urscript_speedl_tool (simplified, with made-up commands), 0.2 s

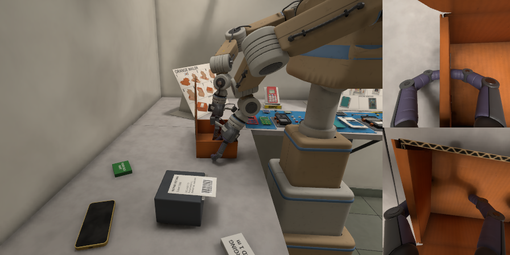R 92 392 891, -16 99 2, 7 3 -100, 87, tips 0 -52 146, 0 52 146. L 70 408 700, -53 85 -4, 1 5 100, 5, tips 0 14 129, 0 -8 129. Base. Camera 412, 0 38 93, 100 1 0

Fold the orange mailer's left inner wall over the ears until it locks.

right: speedl(in_tool([0.000, 0.000, 0.000, 0.00, 0.00, 0.00]), a=5)
right: rq_move(110)
right: set_thumb([0.000, 0.000, 0.000])
right: set_index([0.000, 0.000, 0.000])
left: speedl(in_tool([0.006, 0.000, -0.019, 0.22, -0.29, 0.08]), a=5)
left: rq_move(233)
left: set_thumb([0.000, 0.025, 0.002])
left: set_index([0.000, -0.026, 0.003])
set_base([0.000, 0.000, 0.00])
